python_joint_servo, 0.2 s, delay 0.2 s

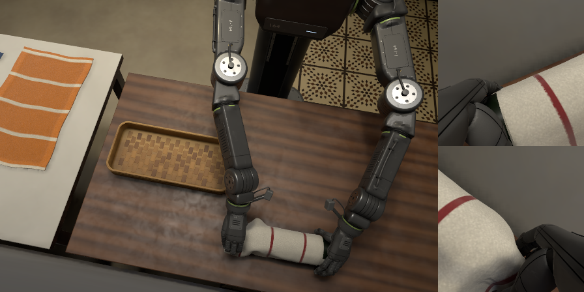R joints 81 -2 -97 21 -110 36 -144, 775 -57 27, 17 7 -98, 99 2 17, 47, tips 12 8 105, 18 67 105, 3 68 105, -11 69 102, -22 68 93. L joints 83 20 -104 37 105 -28 23, 764 167 25, 11 -38 -92, -99 -7 -9, 81, tips 12 16 100, 17 -95 101, 4 -96 102, -10 -96 99, -24 -94 82. Torso joints 681. Base. Camera 900 -110 973, -39 -5 -92, -19 98 2
right.servo_j([1.411, -0.038, -1.688, 0.362, -1.927, 0.622, -2.506])
right.gripper.move(0.047)
right.move_thumb(0.012, 0.008, 0.105)
right.move_index(0.018, 0.067, 0.105)
right.move_middle(0.003, 0.068, 0.105)
right.move_ring(-0.011, 0.069, 0.102)
right.move_little(-0.022, 0.068, 0.093)
left.servo_j([1.445, 0.351, -1.808, 0.644, 1.838, -0.483, 0.399])
left.gripper.move(0.081)
left.move_thumb(0.012, 0.016, 0.100)
left.move_index(0.017, -0.095, 0.101)
left.move_middle(0.004, -0.096, 0.102)
left.move_ring(-0.010, -0.096, 0.099)
left.move_little(-0.024, -0.094, 0.082)
torso.move(0.681)
base.move(0.000, 0.000, 0.000)

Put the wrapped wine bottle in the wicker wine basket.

right.servo_j([1.410, -0.033, -1.690, 0.369, -1.929, 0.621, -2.500])
right.gripper.move(0.034)
right.move_thumb(0.012, 0.014, 0.105)
right.move_index(0.018, 0.060, 0.105)
right.move_middle(0.003, 0.061, 0.105)
right.move_ring(-0.010, 0.060, 0.102)
right.move_little(-0.023, 0.075, 0.091)
left.move_thumb(0.012, 0.017, 0.101)
left.move_little(-0.024, -0.093, 0.081)
